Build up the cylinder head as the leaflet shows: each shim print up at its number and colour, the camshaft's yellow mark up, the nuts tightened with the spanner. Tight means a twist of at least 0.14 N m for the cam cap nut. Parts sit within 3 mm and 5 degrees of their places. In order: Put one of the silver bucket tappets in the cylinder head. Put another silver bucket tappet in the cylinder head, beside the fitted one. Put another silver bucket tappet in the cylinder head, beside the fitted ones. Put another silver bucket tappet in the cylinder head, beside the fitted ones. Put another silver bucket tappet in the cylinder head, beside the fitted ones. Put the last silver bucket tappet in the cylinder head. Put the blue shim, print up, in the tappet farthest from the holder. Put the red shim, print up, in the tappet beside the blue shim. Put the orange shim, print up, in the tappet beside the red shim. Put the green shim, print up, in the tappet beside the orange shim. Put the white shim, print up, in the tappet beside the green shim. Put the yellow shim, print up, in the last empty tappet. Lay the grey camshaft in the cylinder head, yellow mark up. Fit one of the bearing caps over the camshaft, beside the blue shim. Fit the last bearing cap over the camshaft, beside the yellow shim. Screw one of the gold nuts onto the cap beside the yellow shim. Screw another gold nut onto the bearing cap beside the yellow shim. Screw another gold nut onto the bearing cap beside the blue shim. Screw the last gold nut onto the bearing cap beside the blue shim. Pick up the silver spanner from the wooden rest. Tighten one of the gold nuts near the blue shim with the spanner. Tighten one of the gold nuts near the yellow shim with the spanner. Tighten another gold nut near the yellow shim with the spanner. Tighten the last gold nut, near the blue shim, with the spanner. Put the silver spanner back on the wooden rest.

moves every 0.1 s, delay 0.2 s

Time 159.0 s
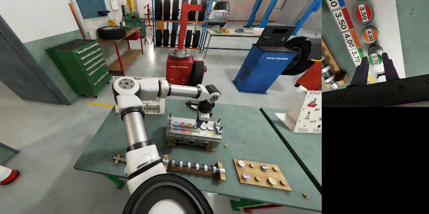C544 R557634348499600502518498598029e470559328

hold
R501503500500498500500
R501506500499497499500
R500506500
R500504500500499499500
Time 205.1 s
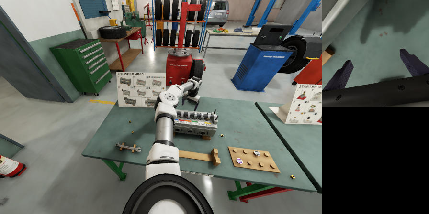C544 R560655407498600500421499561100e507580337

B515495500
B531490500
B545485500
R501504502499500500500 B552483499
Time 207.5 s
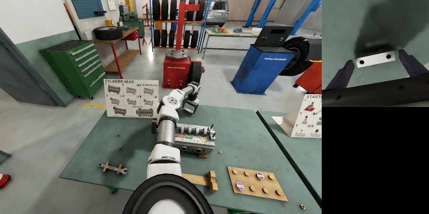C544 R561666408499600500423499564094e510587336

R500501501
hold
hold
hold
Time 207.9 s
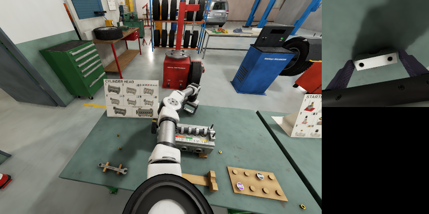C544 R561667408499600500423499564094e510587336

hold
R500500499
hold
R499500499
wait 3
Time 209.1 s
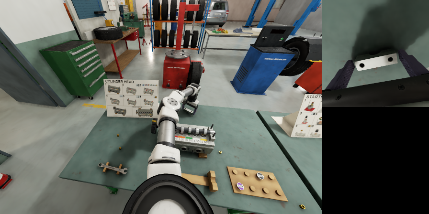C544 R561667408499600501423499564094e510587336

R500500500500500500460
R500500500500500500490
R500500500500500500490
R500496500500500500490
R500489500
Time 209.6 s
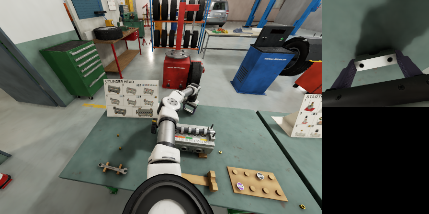C544 R561667408499600501423499564080e510587336

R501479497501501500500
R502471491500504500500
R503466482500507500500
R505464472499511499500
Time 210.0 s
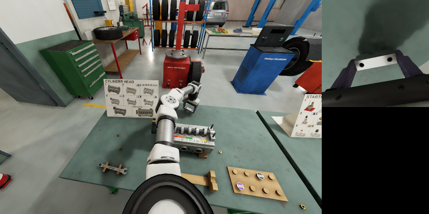C544 R562661407499600501424498565080e508584336

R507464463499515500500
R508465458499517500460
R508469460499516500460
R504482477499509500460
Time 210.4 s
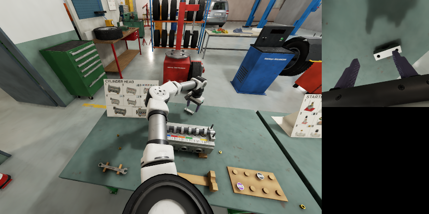C544 R564646394499600502436498577063e497573336

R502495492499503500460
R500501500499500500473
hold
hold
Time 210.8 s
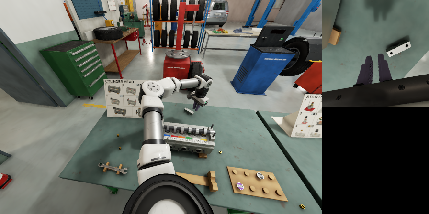C544 R565640386499600502445498584000e491566335

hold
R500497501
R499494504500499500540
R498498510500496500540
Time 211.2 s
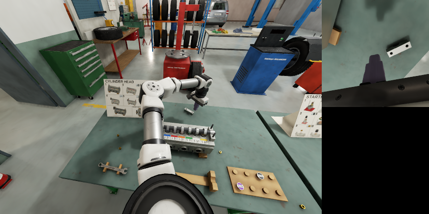C544 R565640386499600501445499584000e491566335

R498507517500493500540
R497520524500490500540
R496528529500489500540
R495533531500488500540
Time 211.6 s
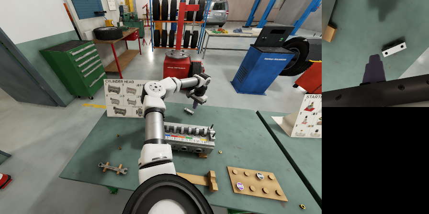C544 R564642393499600501438499578009e495569336

R496532529500489500540
R497526522501491501540
R497518515501494501540
R499509508501497500536
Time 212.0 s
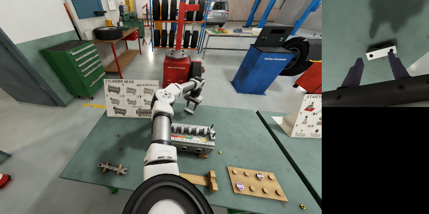C544 R563655404498600500426499568066e505579337

hold
hold
R500500500
hold
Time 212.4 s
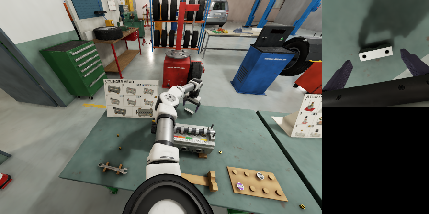C544 R562657406498600501425498566102e507581337

hold
R500500501
hold
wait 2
R501505500500500500492
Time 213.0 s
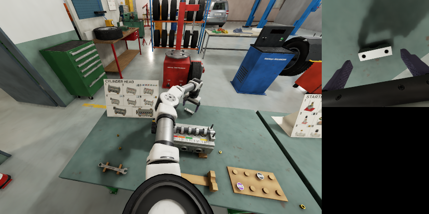C544 R562657407498600501425498566102e507581337

R501509500
R501514500500501500500
R500516500
R500516500
R500513500
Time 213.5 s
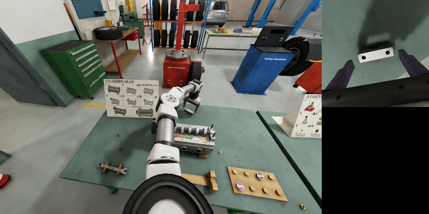C544 R563660407499600501425498566094e508583336

R500511500
R500508500
R500504500
hold
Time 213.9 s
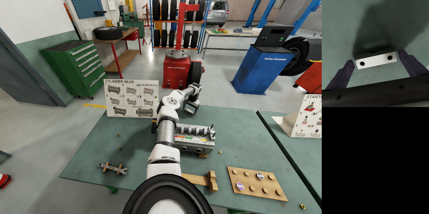C544 R563667407499600501425499566094e510587336

hold
R500500501500500500460
R500500501500500500460
R500500500500500500460
hold
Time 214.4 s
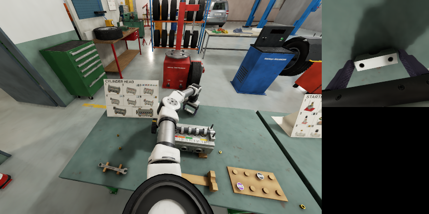C544 R563667407499600501425498566094e510587336

R500500500500500500460
R500500500500500500460
R500499500500500500490
R500493500500500500490
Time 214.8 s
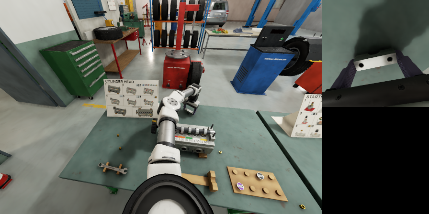C544 R563667407499600501425498566080e510587336

R500484499500500500490
R501474495500502500500
R502468489500504499500
R504465478500509499500
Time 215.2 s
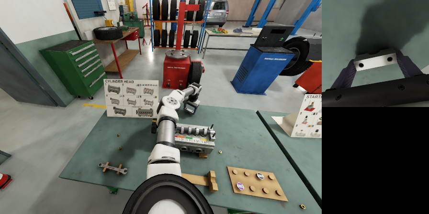C544 R563664407498600501425498566080e509585336

R506464468499513500500
R507463460499515500500
R507463457499516500500
R508464455499517500500
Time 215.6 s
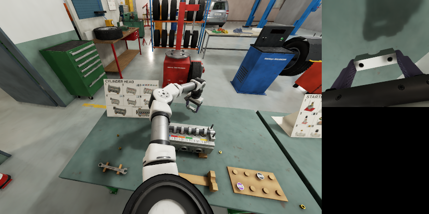C544 R564650398499600502434498575080e499575336

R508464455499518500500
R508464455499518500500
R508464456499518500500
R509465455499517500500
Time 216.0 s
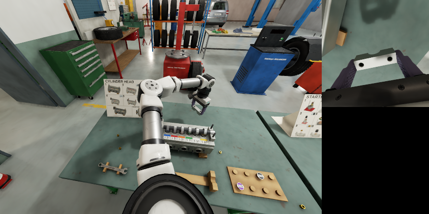C544 R567635380500600502453498588080e489563334

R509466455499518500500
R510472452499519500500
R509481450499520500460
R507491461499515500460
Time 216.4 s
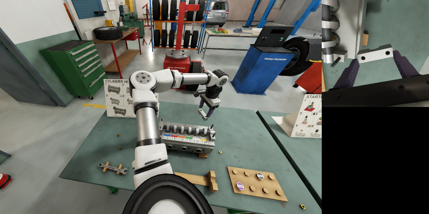C544 R570621362500600502477498597070e484553331

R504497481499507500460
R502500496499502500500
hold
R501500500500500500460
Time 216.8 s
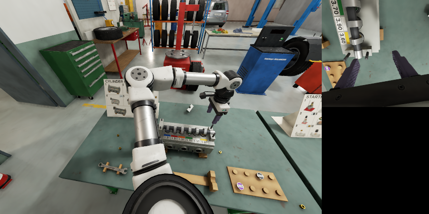C544 R572616346500600501498499600068e483550329

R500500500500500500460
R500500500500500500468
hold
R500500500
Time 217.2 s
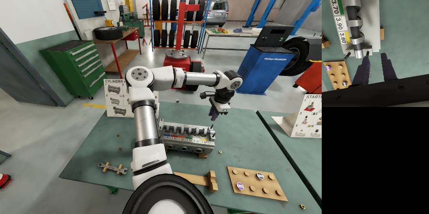C544 R573616347500600501498499600010e483550329

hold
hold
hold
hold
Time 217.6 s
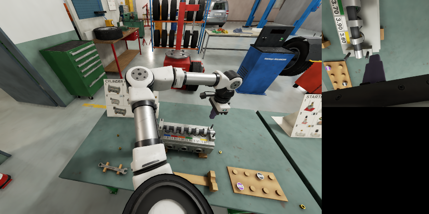C544 R573616347500600501498499600000e483550329

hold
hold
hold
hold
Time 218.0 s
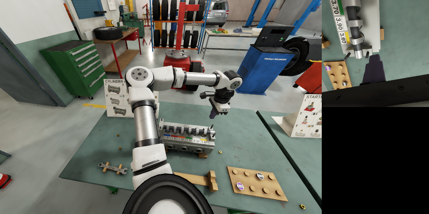C544 R573616347500600501498499600000e483550329

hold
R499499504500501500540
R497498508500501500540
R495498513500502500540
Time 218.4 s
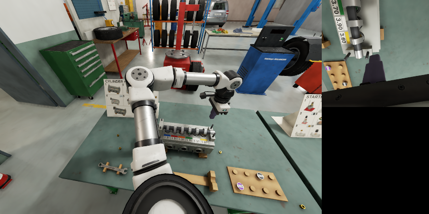C544 R573616347500600501498499600000e483550329

R494497516500502500540
R494497519500502501540
R494496520500502501540
R494497519500503501540
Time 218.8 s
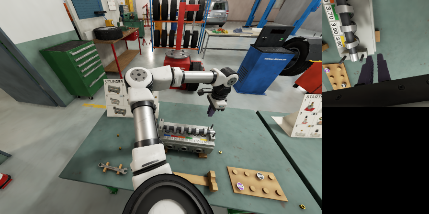C544 R571614352500600501501499600017e482550329

R494497517500503500540
R495497514500502500540
R496498511500501500536
R498499506
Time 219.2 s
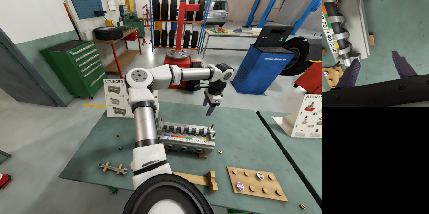C544 R568613360499600501505499600075e483551330

hold
hold
hold
R491495494500502500500
R481490488500504500500
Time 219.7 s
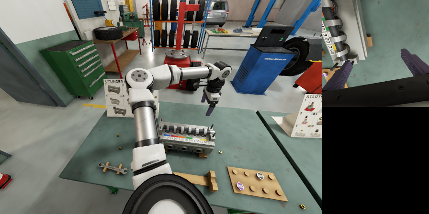C544 R568613362499600500505500600104e483552330

R470483482500506500500
R463479477500507500500e463496485
R459477475500508500500e457504483
R457476474500508500500e457504480
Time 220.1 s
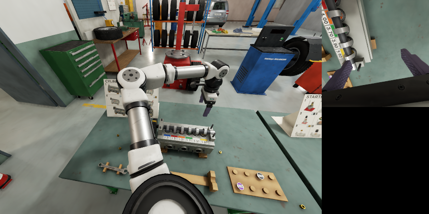C544 R559608357499600501512499599104e471549325

R457476474499508500500e459497475
R457475473499508500500e461494472
R457475473499508501500
R457476473499508501500
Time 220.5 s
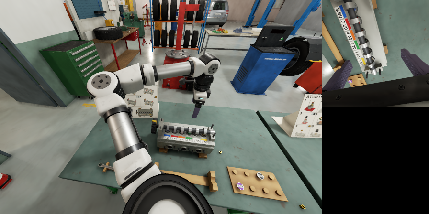C544 R543599348500600502521498598104e457549318

R457477474499508500500e467494464
R459477476499508500500e469495463
R466480480500506500500e476498469
R475486484500505500500
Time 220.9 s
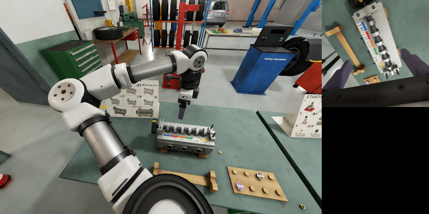C544 R525589337499600502533499595104e442547304

R487493491
R495498497499501501500
hold
hold
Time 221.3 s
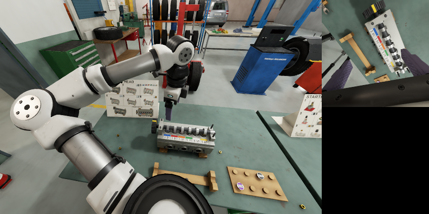C544 R514583330500600502539498592104e434547294

hold
B500502500
B499504500
B498507500
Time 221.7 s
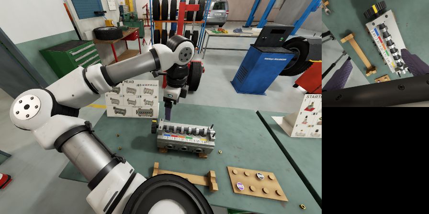C544 R514583330499600501539499592104e434547294

B497511500
R500499500 B496514500
B496517500
B495520500
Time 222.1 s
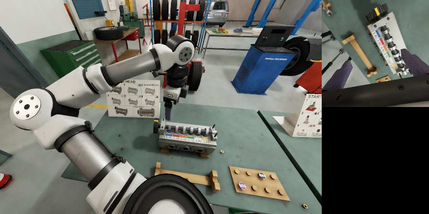C544 R514583330499600501539499592104e434547294

B494523499
B493526499
B493528500
B493531500
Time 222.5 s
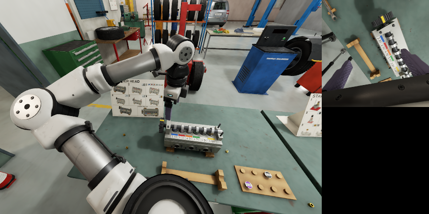C544 R514582330499600501539499592104e434547295

B492533500
B491536499
B490537500
B490539500
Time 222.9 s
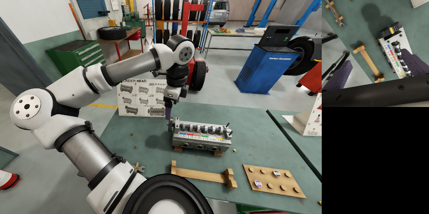C544 R514583330499600501539499592104e436547295

B490541500
B489543499
B489544499
B488545499
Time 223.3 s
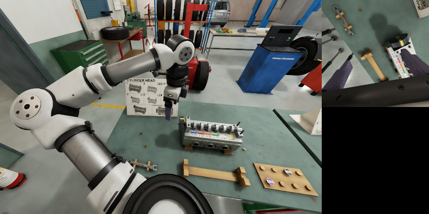C544 R514583330499600501539499592104e436547295

B488546500
B488547500
B489547499
B488547499
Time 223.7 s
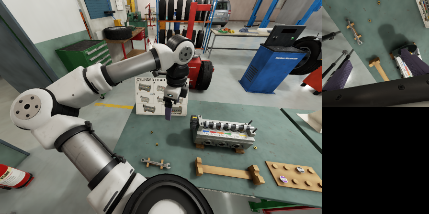C544 R514582330499600501539499592104e434547295

B488547499
B488547500
B488547500
B488547500
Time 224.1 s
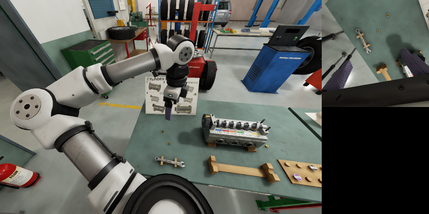C544 R514582330499600501539499592104e436547295

B489546499
B489544499
B489543499
B489542500
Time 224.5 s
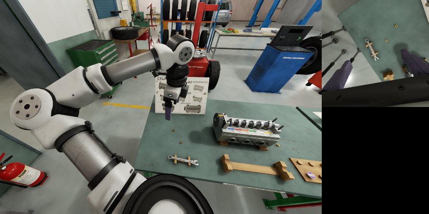C544 R514582330499600501539499592104e434547294

B490540500
B490538500
B491536499
B491534499
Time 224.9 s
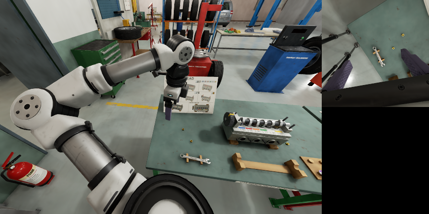C544 R514582330499600501539499592104e434547294

B492532500
B493529500
B494527500
B494524499
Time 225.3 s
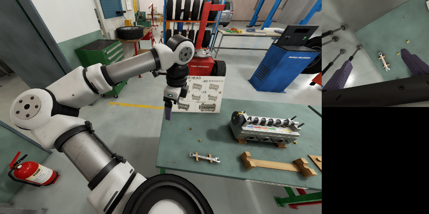C544 R514582330499600501539499592104e436547295

B494521500
B495518500
B496515500
B497512500
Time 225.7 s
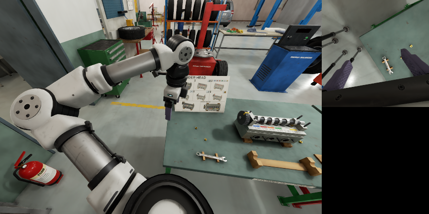C544 R514582330499600501539499592104e434547295

B498509500
B499506500
hold
B500501499
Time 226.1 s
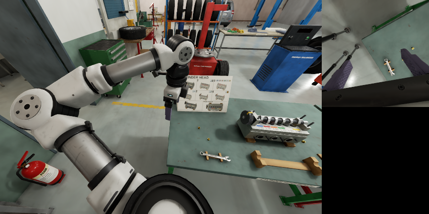C544 R514582330499600501539499592104e434547295

B500503496
B500506493
B500508491
B500510489
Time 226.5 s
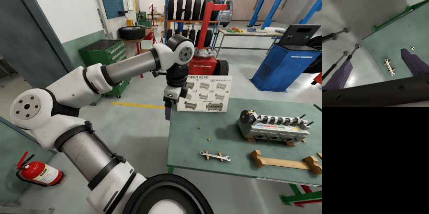C544 R514582330499600501539499592104e434547294

B500513486
B500516482
B500518480
B500520477
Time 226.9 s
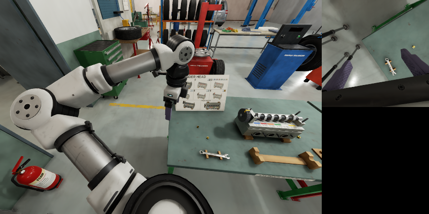C544 R514582330499600501539499592104e434547294

B501522475
B501524472
B501526470
B500529468
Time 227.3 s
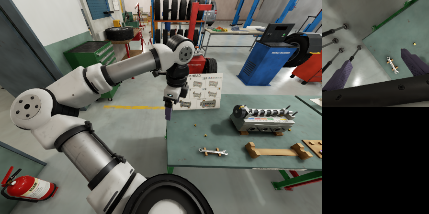C544 R514582330499600501539499592104e434547294

B501531466
B501533464
B501534462
B501535459
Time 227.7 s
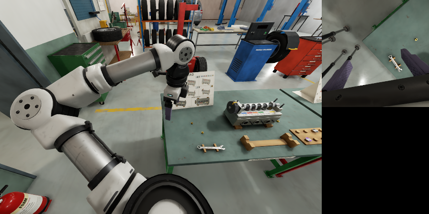C544 R514582330499600501539499592104e434547294

B502537457
B502539456
B502541455
B502542453
